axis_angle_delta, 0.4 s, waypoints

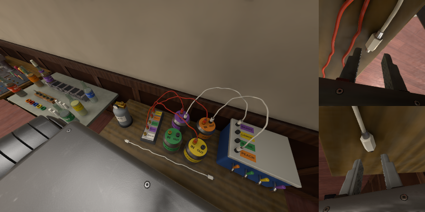R 186 -504 779, 28 -48 -83, 88 48 2, 31. L 92 143 778, -9 31 -95, -94 -35 -2, 35. Base. Camera 118 35 1610, 56 30 -77, 47 -88 0

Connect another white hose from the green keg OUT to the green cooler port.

right position: 0.0 0.2 -3.1; rotation: -0.91 -0.37 0.21 4.9
left position: 0.0 0.0 -3.0; rotation: 0.69 0.36 -0.62 6.3
base: 0.0 0.0 0.0
